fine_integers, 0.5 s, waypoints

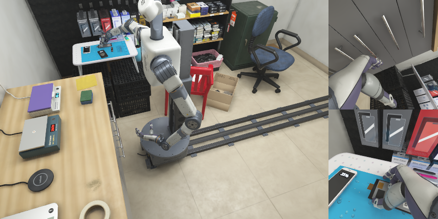R 378 -902 753, 55 -1 -83, -2 -100 0, 41, tips 20 11 125, 16 90 126, 7 44 71, -10 40 63, -22 40 57. L 198 107 576, 8 -99 11, -99 -6 14, 96, tips 15 12 123, 21 -106 124, 4 -106 125, -13 -107 122, -28 -104 102. Base. Camera 346 1077 1756, -21 -67 -72, -95 30 0
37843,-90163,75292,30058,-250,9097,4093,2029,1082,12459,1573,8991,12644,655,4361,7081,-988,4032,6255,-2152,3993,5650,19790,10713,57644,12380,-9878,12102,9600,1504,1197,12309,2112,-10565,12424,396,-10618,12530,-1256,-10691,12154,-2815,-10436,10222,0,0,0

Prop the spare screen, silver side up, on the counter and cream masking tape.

37888,-89897,75137,30134,-205,8981,3075,1608,1502,12169,1537,8151,12609,656,4371,6519,-985,4095,5817,-2101,4070,5260,19830,10640,57652,12398,-9883,12087,9600,1504,1195,12310,2112,-10563,12425,396,-10616,12531,-1257,-10692,12153,-2815,-10436,10223,-25,0,0
